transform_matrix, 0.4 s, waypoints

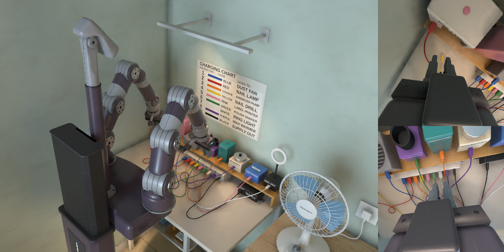R 479 -78 163, 37 1 -93, -1 -100 -1, 14. L 500 308 129, 29 15 -95, 42 -91 -1, 20. Base. Camera -642 -956 1154, 64 57 -51, 69 -73 4
right matrix: 0.929 -0.007 0.371 0.479 -0.010 -1.000 0.007 -0.078 0.371 -0.010 -0.929 0.163; gripper: 0.014
left matrix: 0.860 0.419 0.291 0.500 0.393 -0.908 0.145 0.308 0.325 -0.011 -0.946 0.129; gripper: 0.020
base: 0.000 0.000 0.000

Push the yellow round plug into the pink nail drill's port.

right matrix: 0.929 -0.007 0.370 0.475 -0.007 -1.000 -0.001 -0.081 0.370 -0.001 -0.929 0.164
left matrix: 0.784 0.558 0.271 0.489 0.527 -0.830 0.184 0.289 0.328 -0.002 -0.945 0.098
base: 0.000 0.000 -0.001
